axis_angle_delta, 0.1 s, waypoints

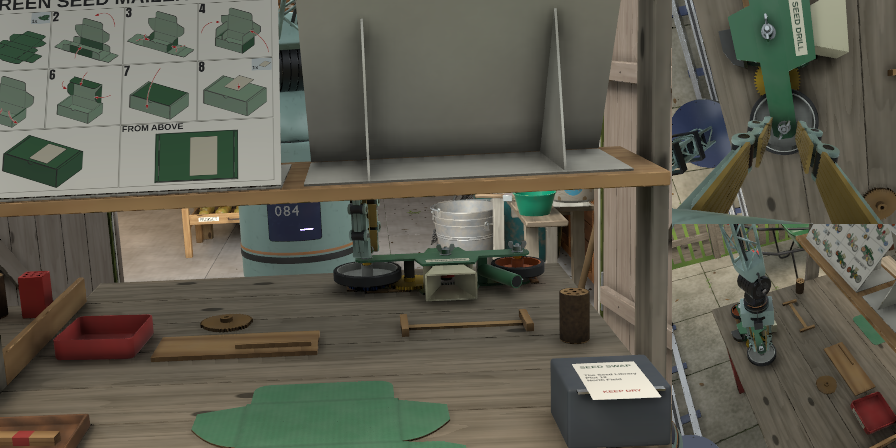R 569 165 941, 0 0 -100, 95 -30 0, 41. Camera 2398 171 1363, -98 -3 -21, -2 100 -5

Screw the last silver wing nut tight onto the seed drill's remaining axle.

position: 0.0 0.0 0.1; rotation: 0.00 0.00 1.00 27.8
